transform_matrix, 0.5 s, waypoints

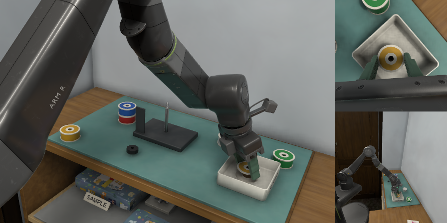R 231 -622 821, -1 -38 -93, -100 3 0, 52. Base. Camera -321 -124 1311, 80 -40 -44, -42 -91 5
matrix: -0.023 -1.000 -0.009 0.231 -0.925 0.025 -0.378 -0.622 0.378 0.000 -0.926 0.821; gripper: 0.052
base: 0.000 0.000 0.000

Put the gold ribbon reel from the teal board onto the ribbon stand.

matrix: -0.024 -1.000 -0.009 0.233 -0.925 0.026 -0.379 -0.620 0.379 -0.001 -0.925 0.829; gripper: 0.067
